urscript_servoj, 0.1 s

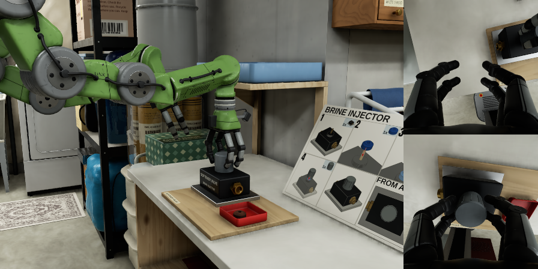R joints -18 26 43 31 137 124 -126, 605 -31 115, 0 0 -100, 18 -98 0, 51, tips 19 -34 147, 18 33 147, -18 33 147, -18 -33 147. L joints -5 -29 78 67 142 115 -136, 538 159 175, 39 -4 -92, -21 -98 -5, 42, tips 19 29 146, 18 -29 146, -18 -29 146, -18 29 146. Torso joints 744. Base. Camera 108 -1000 403, 40 90 -19, 91 -40 -1
servoj([-0.3058, 0.4465, 0.7489, 0.5492, 2.3866, 2.1701, -2.2015]) # right
rq_move(152) # right
set_thumb([0.019, -0.034, 0.147]) # right
set_index([0.018, 0.033, 0.147]) # right
set_middle([-0.018, 0.033, 0.147]) # right
set_ring([-0.018, -0.033, 0.147]) # right
servoj([-0.0839, -0.5009, 1.3659, 1.1766, 2.4778, 2.0093, -2.3703]) # left
rq_move(171) # left
set_thumb([0.019, 0.029, 0.146]) # left
set_index([0.018, -0.029, 0.146]) # left
set_middle([-0.018, -0.029, 0.146]) # left
set_ring([-0.018, 0.029, 0.146]) # left
set_torso([0.744])
set_base([0.000, 0.000, 0.0000])

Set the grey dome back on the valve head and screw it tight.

servoj([-0.3051, 0.4406, 0.7529, 0.5530, 2.3854, 2.1727, -2.1994]) # right
rq_move(154) # right
set_thumb([0.019, -0.033, 0.146]) # right
set_index([0.018, 0.032, 0.147]) # right
set_middle([-0.018, 0.032, 0.147]) # right
set_ring([-0.018, -0.032, 0.147]) # right
set_base([0.000, 0.000, 0.0002])
